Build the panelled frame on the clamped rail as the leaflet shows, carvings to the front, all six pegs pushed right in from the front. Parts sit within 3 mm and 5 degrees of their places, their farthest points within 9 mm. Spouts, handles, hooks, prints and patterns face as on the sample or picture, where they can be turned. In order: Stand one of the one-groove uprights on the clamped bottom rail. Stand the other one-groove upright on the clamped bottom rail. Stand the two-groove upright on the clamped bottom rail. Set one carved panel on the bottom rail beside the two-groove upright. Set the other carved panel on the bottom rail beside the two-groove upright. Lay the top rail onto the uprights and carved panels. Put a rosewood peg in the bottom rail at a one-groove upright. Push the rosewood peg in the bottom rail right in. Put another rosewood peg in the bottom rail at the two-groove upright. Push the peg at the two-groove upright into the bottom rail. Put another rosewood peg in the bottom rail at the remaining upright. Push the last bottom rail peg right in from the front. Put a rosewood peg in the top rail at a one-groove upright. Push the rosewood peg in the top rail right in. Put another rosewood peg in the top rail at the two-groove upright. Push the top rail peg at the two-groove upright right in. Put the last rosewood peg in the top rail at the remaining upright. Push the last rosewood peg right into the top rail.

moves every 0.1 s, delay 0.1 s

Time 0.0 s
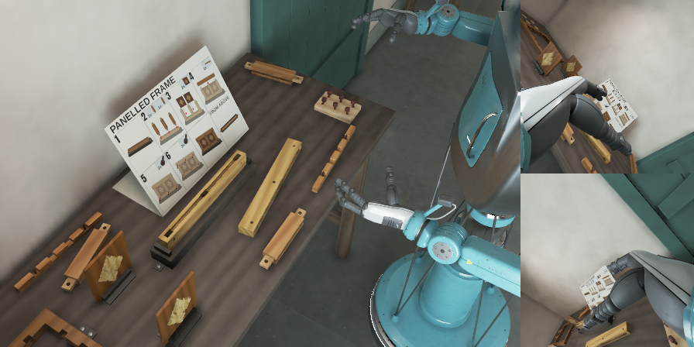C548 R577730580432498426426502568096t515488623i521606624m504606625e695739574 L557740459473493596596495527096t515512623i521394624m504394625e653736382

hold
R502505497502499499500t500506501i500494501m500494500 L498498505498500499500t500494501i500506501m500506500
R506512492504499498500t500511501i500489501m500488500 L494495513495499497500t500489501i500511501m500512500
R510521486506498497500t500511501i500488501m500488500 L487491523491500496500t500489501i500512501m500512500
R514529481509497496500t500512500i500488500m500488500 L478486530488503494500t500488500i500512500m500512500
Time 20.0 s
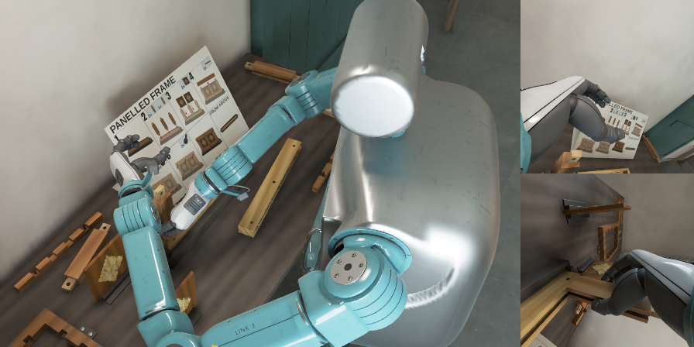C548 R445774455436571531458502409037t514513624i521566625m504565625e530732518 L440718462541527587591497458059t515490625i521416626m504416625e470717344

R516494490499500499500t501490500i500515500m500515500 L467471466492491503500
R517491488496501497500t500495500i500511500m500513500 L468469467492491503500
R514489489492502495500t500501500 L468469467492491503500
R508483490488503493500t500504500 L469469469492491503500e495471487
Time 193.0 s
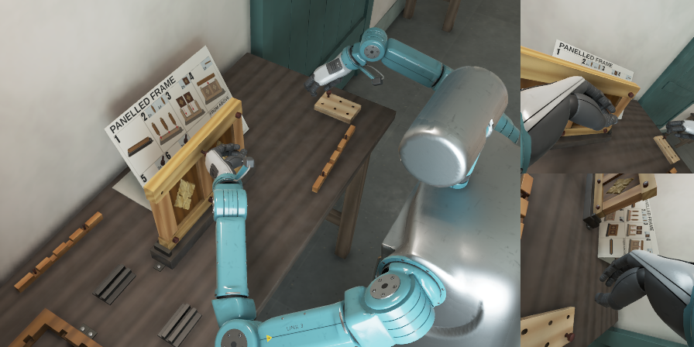C548 R546776575489592539404500474023t515528624i524566625m507566625e636751539 L487752491551537577584496446004t516463625i521444625m504445625e492760372

R517516544486512498500
R515517541485512498500
R513517537485512498500 Lm500496501
R509516528486512498500
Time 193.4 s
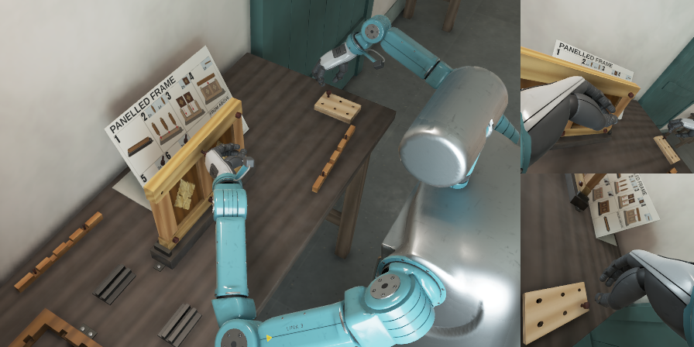C548 R554783592496598518400498491023t515528624i524566625m507566625e630750541 L487752491551537577584496446004t516463625i521444625m504444626e492760372

R506515520487510498500
R503514512490508498500 Lm500496500
R501513506494505499500
R500509503
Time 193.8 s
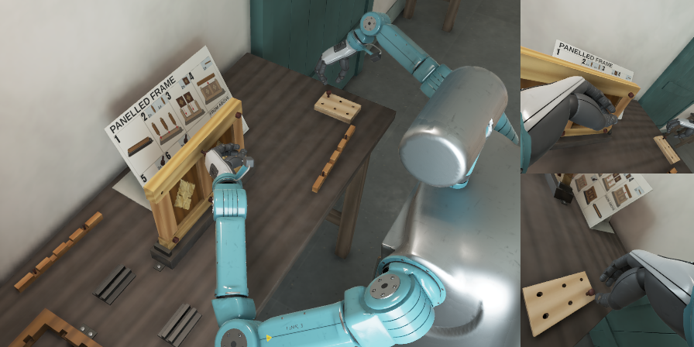C548 R556789599500600501400500504023t515528624i524566625m507566625e620748542 L487752491551537577584496446004t516463625i521444625m504443625e492760372

hold
hold
R500500500500500499500
Lm501497501
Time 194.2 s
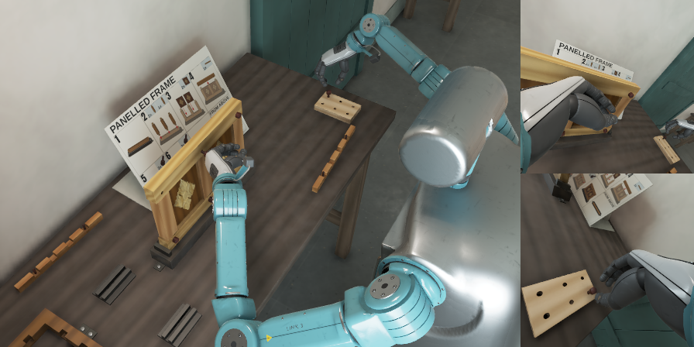C548 R556790599500600500400500505023t515528624i524566625m507566625e619748542 L487752491551537577584496446005t516463625i521444625m504443625e492760372

hold
R499502500 Lm500498501
R497507499 L495499501
R496512498 L494499503
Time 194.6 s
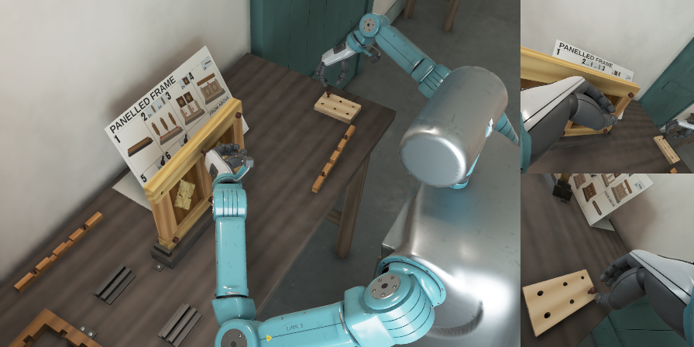C548 R557791599500600500400500505023t515528624i524566625m507566625e619748542 L487752491551537577584496446004t516463625i521444625m504443625e492760372

R496516499 L493500503
R498518500t500502500i500498500m500498500 L492500503
R499516500500501500500t500504500i500495500m500496500 L492500502
R499513500t500504500m500496500 L492500502
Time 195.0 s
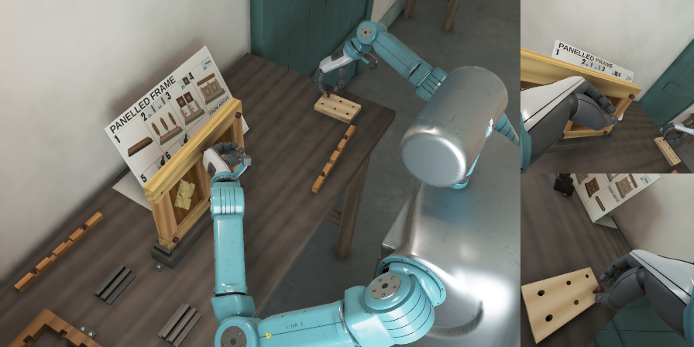C548 R556797598500600500400500505022t515529624i524565625m507565625e618750541 L486752492551537577584496446004t516463625i521444625m504444625e491759374

R499508500500500500500t500504500i499495500m500496500 L492500502
Rt500504500m500496500 L492500502
Rt500501500i500499500m500499500 L492500502
Rt501507498i500496499m499497499 L492500502
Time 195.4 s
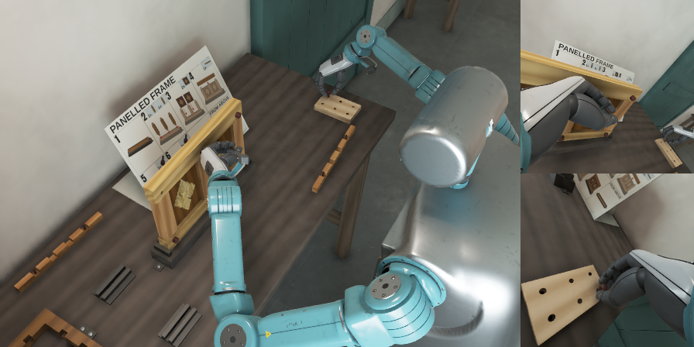C548 R556800598500600500400500506012t515533624i524560625m507560625e617751540 L484752493551537578584496446003t516463625i521444625m504445625e491759374

Rt501511496i499494498m499495498
Rt501511497i499494498m499494498 Lm500494502
Rm500495498
Lm500493502
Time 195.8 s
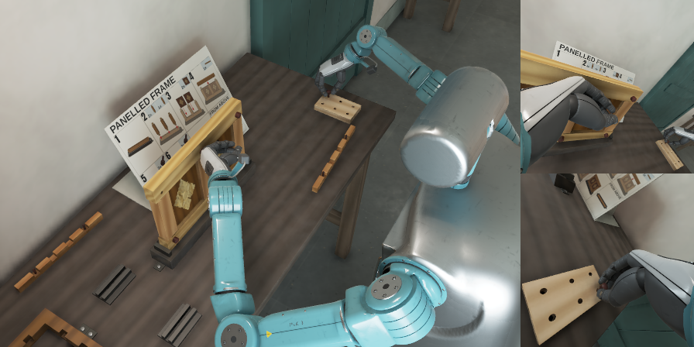C548 R556799598500600500400500506007t515536623i524558625m506558625e617751540 L484752493550537578585496447003t516463625i521444625m504446625e491759375

Rt501508498 Lm500492502
Rt501507498m500497499
R498502502t500506498i499496499 Lm499491502
R497502502t500505498m500498499
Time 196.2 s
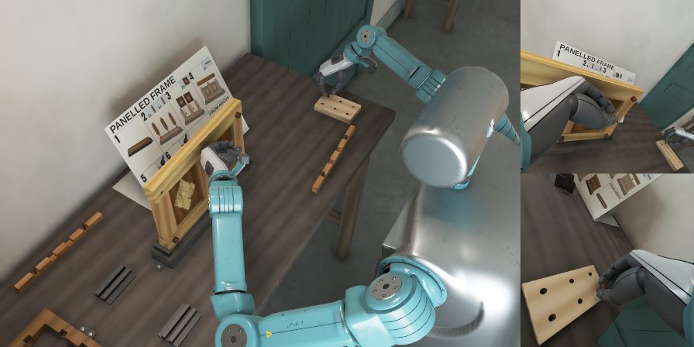C548 R556799598500600500400500506007t515536624i524558625m506558625e617751540 L484752493550537578585496448003t516463625i521444625m504446625e491759375

Rt500504499i499497499 Lm499491502
Rt500504499
Lm500491502
hold
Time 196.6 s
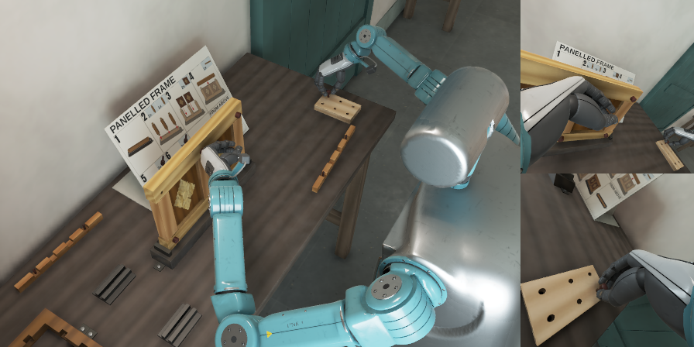C548 R555800598500600500400500506008t515535624i524558625m506558625e616751541 L484752493550537578585496448004t516463625i521444625m504444625e491759375

R498496501t501509497i499496499m500497499 L497501499
R498487501t501515495i499493498m500494498 L505500495
R498478499501499500500m500494497 L513499487
R498471495503496501500i499492497m500493497 L519498479m500499500
R495470487506493501500i498492497 L513497469m500506499
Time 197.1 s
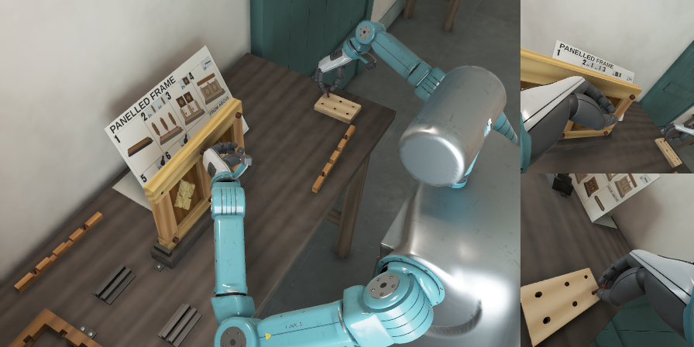C548 R554795599500600500400500505007t515537623i524558625m506559625e618750541 L487752491551537578585496447008t516463625i521444625m504436627e492760372

R488473474509490502500 L497497459m500507498
R482478462511488502500 L482497453e498482450
R478484454512487502500 L474496452
R475490451513487502500 L470496453
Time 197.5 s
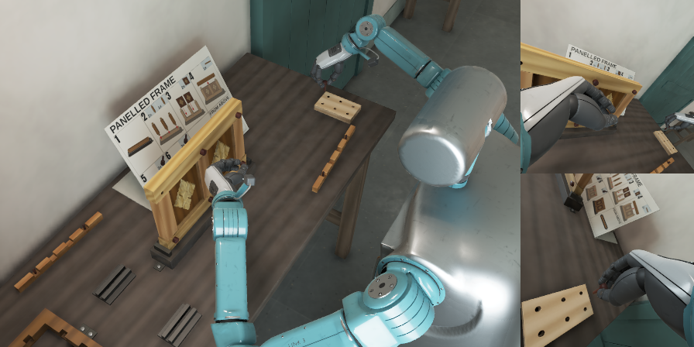C548 R550783589497599513400498492006t515536623i524557625m507558625e625751541 L486751475551537577584496446005t516463625i521444625m504443625e492757356

R473493450514487503500 L468497454m500501500
R473495450514488503500 L469497454
R473496450513488503500 L470496454
R473497451513488502500 L472496454
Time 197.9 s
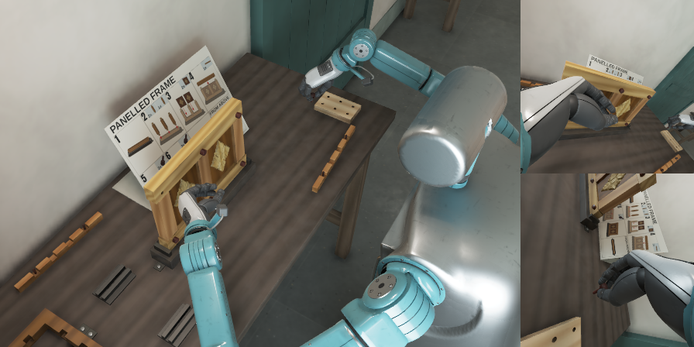C548 R539780569490594532404499474006t515536623i524557625m507558625e629755538 L473749455552537577584496446004t516463625i521444625m504444625e494749338

R473497451514488502500 L473497453
R473496451514488502500 L475497453
R473496451514488502500 L477497454
R473495452514489502500 L481497460
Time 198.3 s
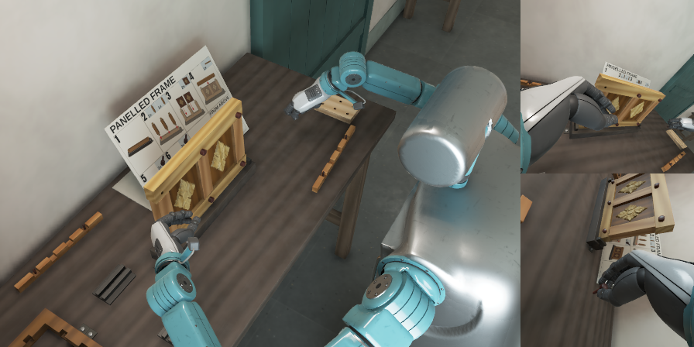C548 R526778549481586548410504457006t515536623i524557625m507558625e623759536 L461748435552537577584496446004t516463625i521444625m504444625e499744327

R473495452514489502500 L486498470
R474494452514488503500 L492498482
R474494452514488502500
R475493453514489502500 L499500499
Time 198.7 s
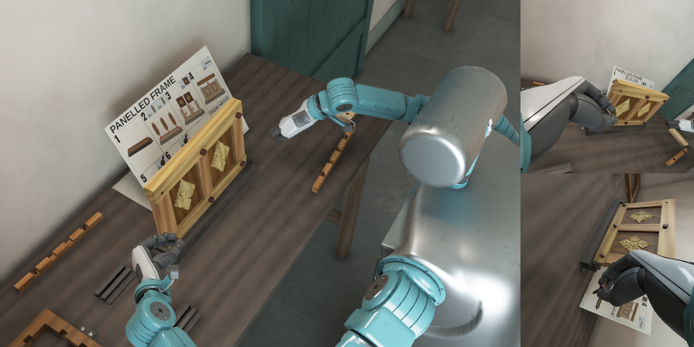C548 R514775529469573561418511444006t515536623i524557625m507558625e610763533 L455746422552537577584496445004t516463625i521444625m504444625e502741322

R475492452514489502500
R475491452514489502500
R476490452514489502500
R476489453513489502500
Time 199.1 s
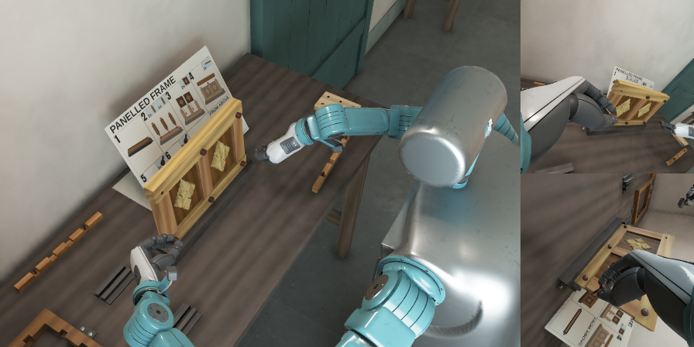C548 R503771509457558569427522435006t515536623i524557625m507558625e595765526 L455746422552537577584496445004t516463625i521444625m504444625e502741322

R476488453513490502500
R477488453513490502500
R477487453513489502500
R477487454512489502500
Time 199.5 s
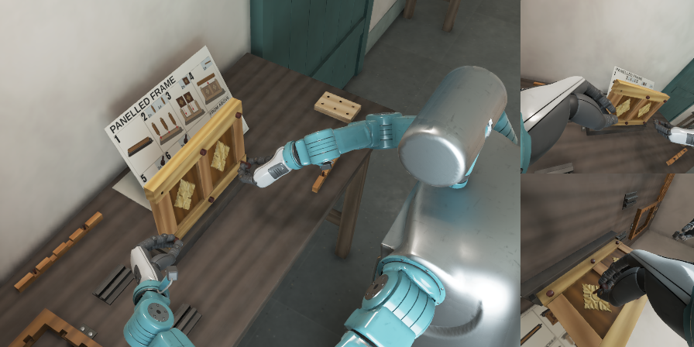C548 R492765489445543572436534431006t515536623i524557625m507558625e579763517 L455746422552537577584496445004t516463625i521444625m504444625e502741322

R477486454512490502500
R476485454512490503500
R476484455512489503500
R474484457512489503500e473470478
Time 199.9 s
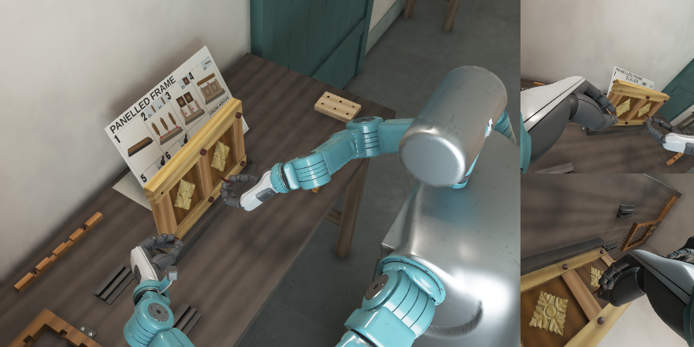C548 R481759470433528569446545429006t515536623i524557625m507558625e565757505 L455746422552537577584496445004t516463625i521444625m504444625e502741322

R472484458512489503500e472457482
R468485464512489504500t503513495m499492496e476451485
R464488474511489504500e481452486
R465492488508491504500e488459491
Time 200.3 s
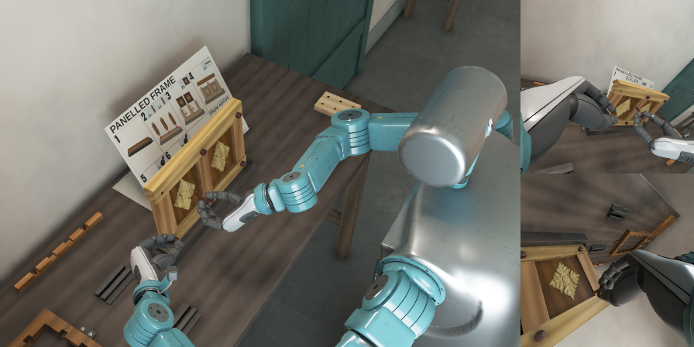C548 R469752452422512562454556431006t515536623i524557625m507558625e554741497 L455746422552537577584496445004t516463625i521444625m504444625e502741322

R472497502504494502500e495475498
R482499508501496501500
hold
hold
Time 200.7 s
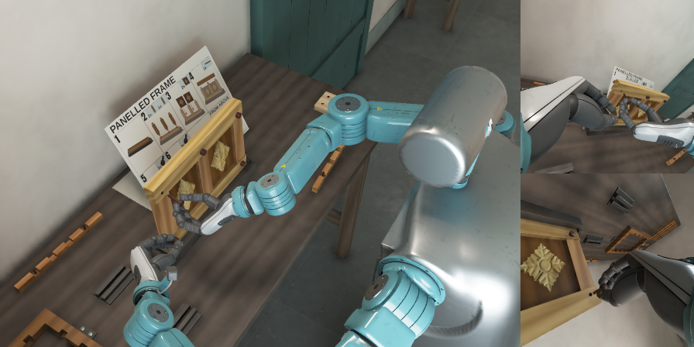C548 R456749450417504555458560432006t516536623i524557625m506558624e550730494 L455746422552537577584496445004t516463625i521444625m504444625e502741322

hold
hold
Rt501513496m500493497
hold
R501500499
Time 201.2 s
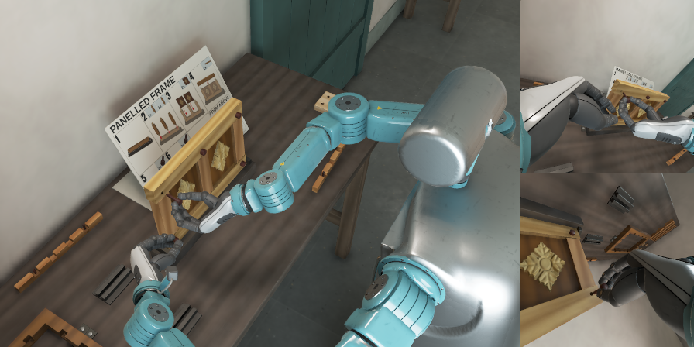C548 R456749451416504554459560431006t515536623i524557625m506558624e550730495 L455746422552537577584496445004t516463625i521444625m504444625e502741322

hold
hold
hold
R499499502500499499500
R497499503499498499500
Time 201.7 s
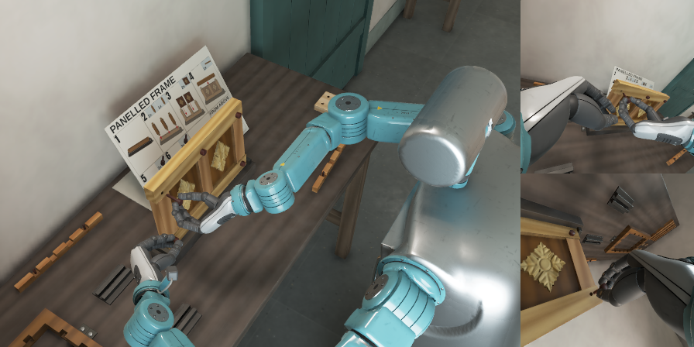C548 R456749450416504554459560431006t515536624i524557625m506558624e550730495 L455746422552537577584496445004t516463625i521444625m504444625e502741322

R495499505499497499500
R495500504
R495499504500499499500
R496500503
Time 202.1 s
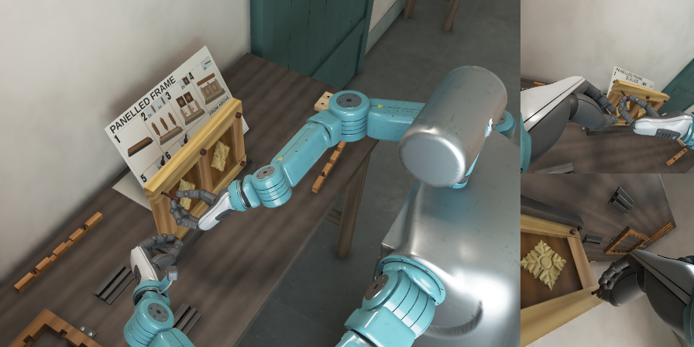C548 R455749452415506552462560430006t515536624i524557625m506558624e551729496 L455746422552537577584496445004t516463625i521444625m504444625e502741322

R497500502
R498500502
R498500502
R497500502
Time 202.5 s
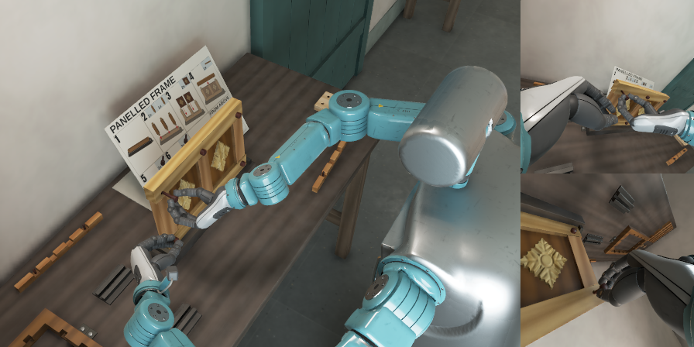C548 R454749453414507551462560429006t515536624i524557625m506558624e551729496 L455746422552537577584496445004t516463625i521444625m504444625e502741322

hold
hold
R501501500
R503501498t500514495m499494497
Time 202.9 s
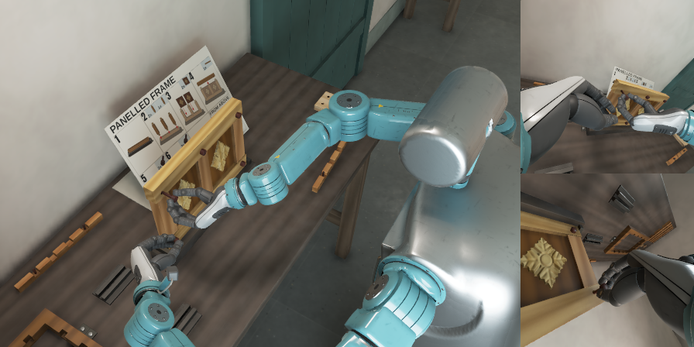C548 R453749453414507551463560429006t515536624i524557625m506558624e551729496 L455746422552537577584496445004t516463625i521444625m504444625e502741322

R503501498
hold
hold
hold
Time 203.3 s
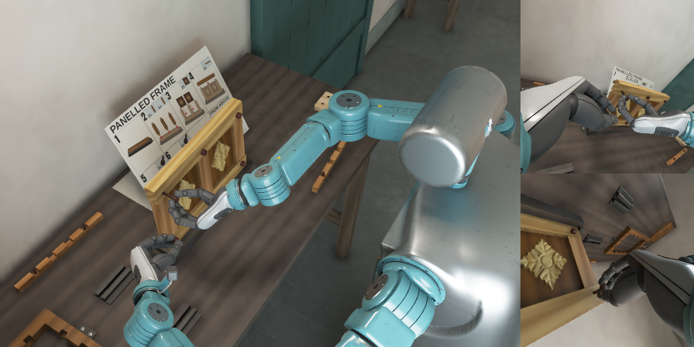C548 R454749452415507551462560430006t514536623i524557625m506558624e551729496 L455746422552537577584496445004t516463625i521444625m504444625e502741322

hold
hold
hold
R500500499
hold
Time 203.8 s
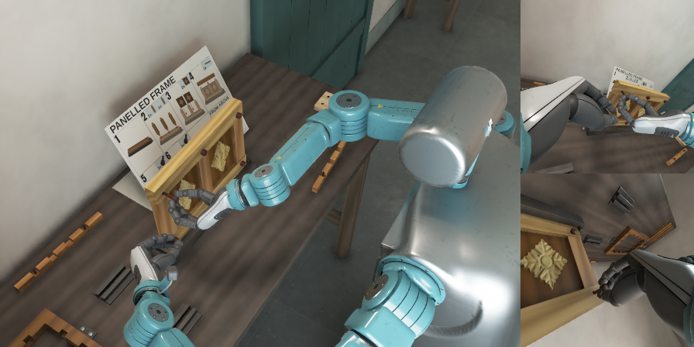C548 R454749452414507551462560430006t514536623i524557625m506558624e551729496 L455746422552537577584496445004t516463625i521444625m504444625e502741322

hold
hold
hold
R501500501499498500500
R502500501499496500500
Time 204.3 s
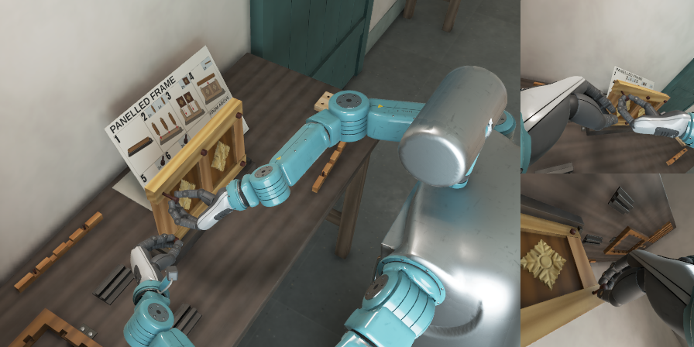C548 R454749452414507551462560430006t514536623i524557625m506558624e551729496 L455746422552537577584496445004t516463625i521444625m504444625e502741322

R500500503
R497500503500498499500
R496500502
R497500502500500500500
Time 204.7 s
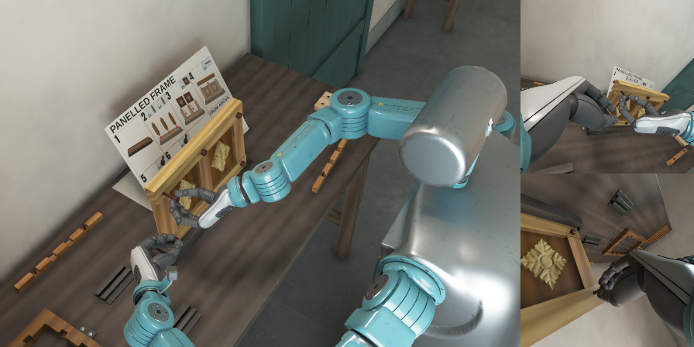C548 R454749452412508548466560427006t514536623i524557625m506558624e552729498 L455746422552537577584496445004t516463625i521444625m504444625e502741322

R497500502
R497501502
R497501503
R497501502
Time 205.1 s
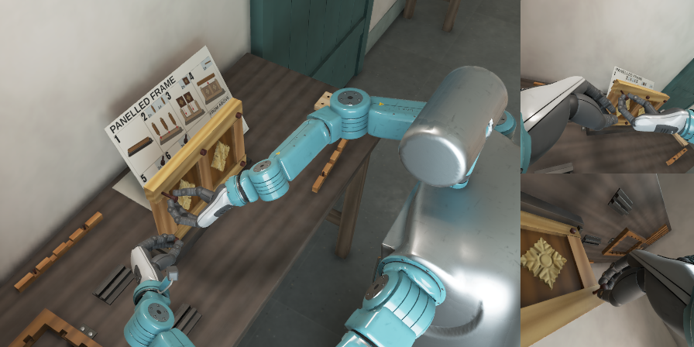C548 R453749453412508548466560427006t514536623i524557625m505558624e552729498 L455746422552537577584496445004t516463625i521444625m504444625e502741322

R497500502
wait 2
R499500501t501507498i499496499m500497499
Rt500501500i500500501m500499500
R499500500t500499500i500501500m500501500
R500500500t500498500i500502500m500502500
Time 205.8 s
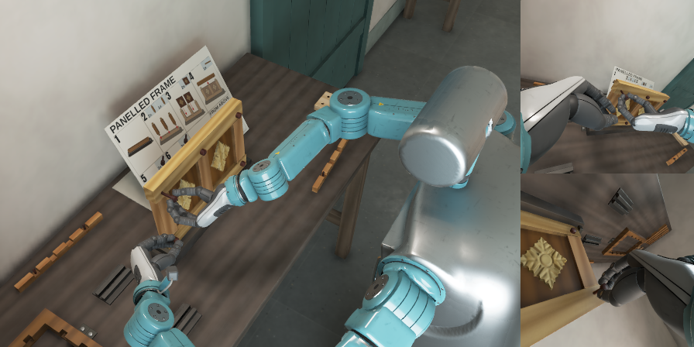C548 R453749453412508547466560427009t514535624i524558626m505559625e551729498 L455746422552537577584496445004t516463625i521444625m504444625e502741322

Ri500502499
Rt500498500i500503500m500503500
Rt501495500i500506500m500506500
Rt501495500i500506500
Rt501496500i500504500
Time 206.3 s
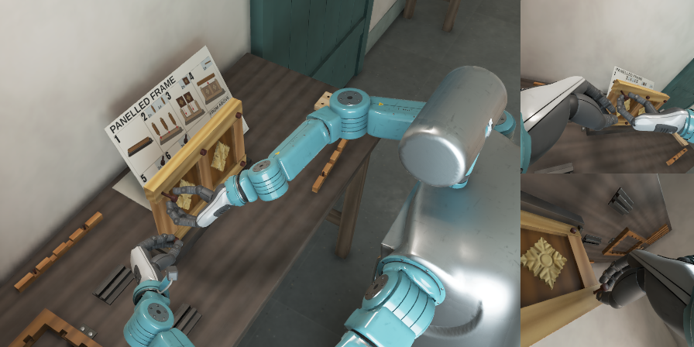C548 R453749453412508548466560427018t514531624i524563625m506564624e551729498 L455746422552537577584496445004t516463625i521444625m504444625e502741322

Rm501501501
R501500499t500496501i500503501m501503501
R509499495t500491500i500509500m501508500
R518498493500500499500t500487500i500513500m500513500 L501500501
R526494505499499497500m500510500 L506498509
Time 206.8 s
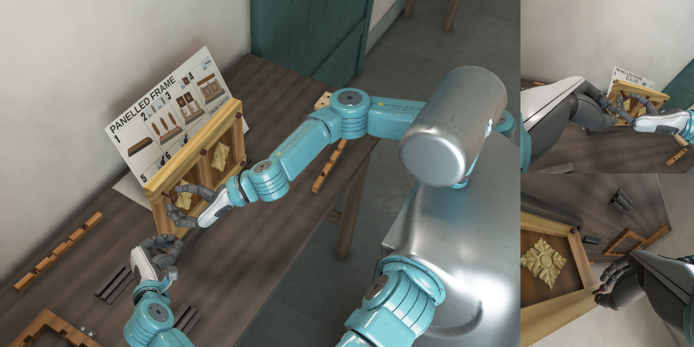C548 R455749452412508548466560427029t515525624i524569626m506569625e552729498 L455746422552537577584496445004t516463625i521444625m504444625e502741322

R532490521498499495500 L511496520501499500500
R535489534497498495500 L519497532
R535490540498498495500e527490546 L526500539
R534493544499498496500e532490546 L529505542
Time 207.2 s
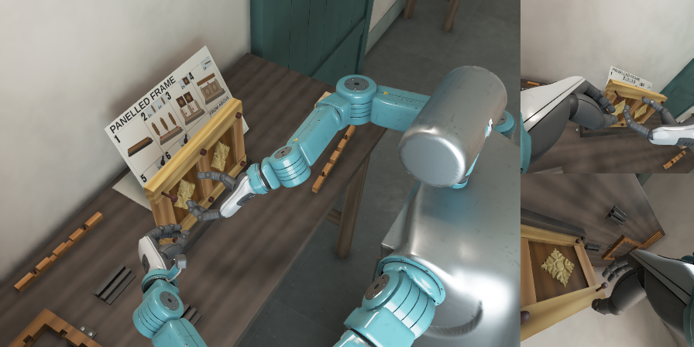C548 R467746458412514545471559425049t515515624i524579625m506579625e557727510 L459746429551537578584496446004t516463625i521444625m504444625e501742324

R533495545499498497500 L529510543
R532498546500498498500 L525513544
R531500547500498498500 L518513542499500500500e488511527
R530503547500498498500 L505509531
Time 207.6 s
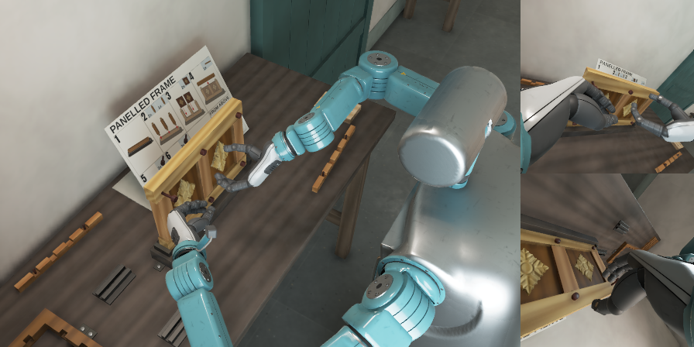C548 R482744476411518542476560424049t515515624i524579625m506579625e573725529 L471749447551537578584496446004t516463625i521444625m504444625e497747332

R529506547500498499500 L493505520
R528510547 L489503510
R527512547501499500500 L491501505
R527514546501500501500 L493499503
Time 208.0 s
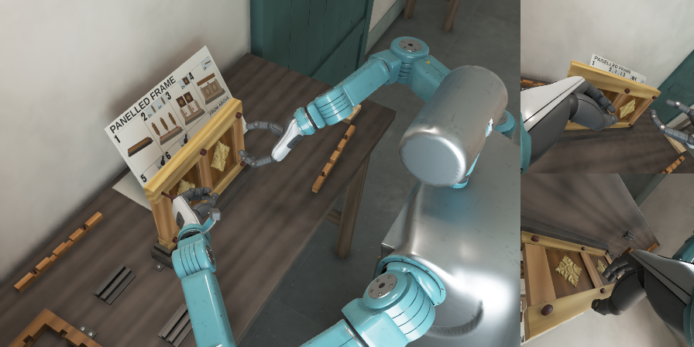C548 R495747496410520540479560423049t515515624i524579625m506579625e594725542 L471752457551537577584496446004t516463625i521444625m504444625e493750341

R527516545501501502500 L491499503m500498501
R526518545502503503500 L489500504
R526517544502505504500 L489500504m500495502
R527515541503507506500 L490499504
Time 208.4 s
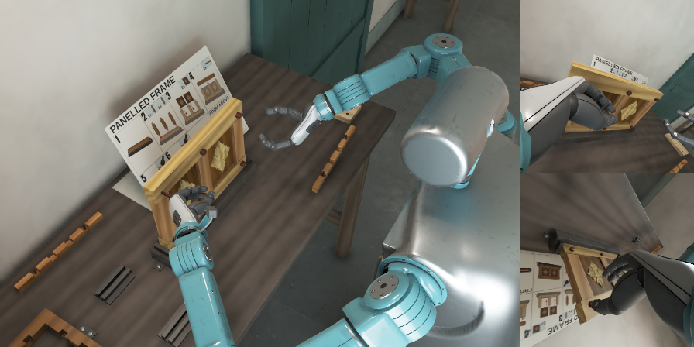C548 R507753515410516541476561424049t515515624i524579625m506579625e616727547 L469752459551537578585496447002t516463625i521444625m504447624e493750343

R527512537503509507500 L491499504m500494501
R522509528502509506500 L492499503m500494501
R515506518501507505500 Lm500494501
R507503509501504503500 Lm500494502
